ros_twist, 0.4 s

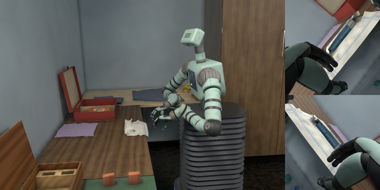R 360 -60 28, 37 11 -92, 88 27 38, 31, tips 13 17 104, 18 61 105, 3 61 105. L 358 118 31, 37 -10 -92, -89 25 -39, 31, tips 13 -17 105, 17 -62 106, 4 -61 105. Base. Camera 536 1691 625, -5 -97 -23, -100 6 -3

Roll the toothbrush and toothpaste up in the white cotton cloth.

right_twist: {linear: {x: 0.034, y: 0.003, z: -0.019}, angular: {x: 0.15, y: -0.50, z: -0.03}}
right_gripper: {position: 0.031}
right_thumb: {thumb_x: 0.000, thumb_y: 0.000, thumb_z: 0.000}
right_index: {index_x: 0.000, index_y: 0.000, index_z: 0.000}
right_middle: {middle_x: 0.000, middle_y: 0.000, middle_z: 0.000}
left_twist: {linear: {x: 0.037, y: 0.003, z: -0.017}, angular: {x: -0.13, y: -0.51, z: 0.04}}
left_gripper: {position: 0.032}
left_thumb: {thumb_x: 0.000, thumb_y: 0.000, thumb_z: 0.000}
left_index: {index_x: 0.000, index_y: 0.000, index_z: 0.000}
left_middle: {middle_x: 0.000, middle_y: 0.000, middle_z: 0.000}
cmd_vel: {linear: {x: 0.000, y: 0.000}, angular: {z: 0.000}}
